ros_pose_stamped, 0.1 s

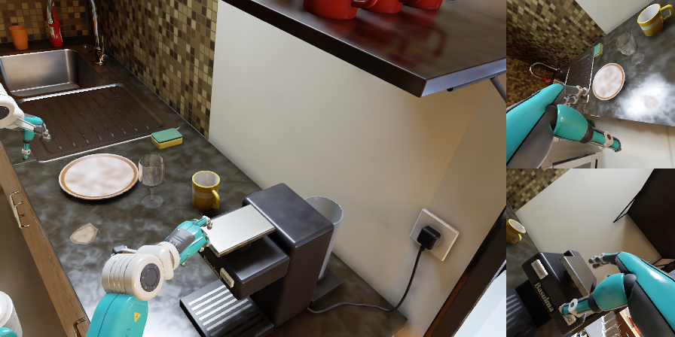R 226 -405 306, 54 -24 -81, 74 -32 59, 62, tips 10 -5 82, 15 67 83, 4 67 83, -7 26 44, -14 26 39. L 415 -21 303, 0 0 -100, -100 0 0, 63, tips 10 8 81, 14 -69 82, 3 -70 83, -8 -70 80, -19 -69 68. Camera -253 -504 818, 82 4 -58, 13 -98 12
right_pose: {position: {x: 0.2265, y: -0.4054, z: 0.3056}, orientation: {x: 0.795, y: 0.520, z: 0.170, w: 0.259}}
right_gripper: {position: 0.0621}
right_thumb: {thumb_x: 0.0101, thumb_y: -0.0049, thumb_z: 0.0820}
right_index: {index_x: 0.0152, index_y: 0.0670, index_z: 0.0827}
right_middle: {middle_x: 0.0037, middle_y: 0.0673, middle_z: 0.0826}
right_ring: {ring_x: -0.0070, ring_y: 0.0261, ring_z: 0.0438}
right_little: {little_x: -0.0143, little_y: 0.0258, little_z: 0.0392}
left_pose: {position: {x: 0.4153, y: -0.0206, z: 0.3030}, orientation: {x: -0.707, y: 0.707, z: 0.002, w: 0.000}}
left_gripper: {position: 0.0634}
left_thumb: {thumb_x: 0.0099, thumb_y: 0.0076, thumb_z: 0.0813}
left_index: {index_x: 0.0139, index_y: -0.0694, index_z: 0.0821}
left_middle: {middle_x: 0.0026, middle_y: -0.0697, middle_z: 0.0827}
left_ring: {ring_x: -0.0083, ring_y: -0.0702, ring_z: 0.0802}
left_little: {little_x: -0.0186, little_y: -0.0687, little_z: 0.0676}

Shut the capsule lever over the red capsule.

right_pose: {position: {x: 0.2130, y: -0.3927, z: 0.3398}, orientation: {x: 0.795, y: 0.521, z: 0.171, w: 0.259}}
right_gripper: {position: 0.0617}
right_thumb: {thumb_x: 0.0103, thumb_y: -0.0055, thumb_z: 0.0817}
right_index: {index_x: 0.0152, index_y: 0.0669, index_z: 0.0827}
right_middle: {middle_x: 0.0037, middle_y: 0.0673, middle_z: 0.0825}
right_ring: {ring_x: -0.0071, ring_y: 0.0262, ring_z: 0.0440}
right_little: {little_x: -0.0140, little_y: 0.0257, little_z: 0.0390}
left_pose: {position: {x: 0.4152, y: -0.0204, z: 0.3030}, orientation: {x: -0.707, y: 0.707, z: 0.002, w: 0.000}}
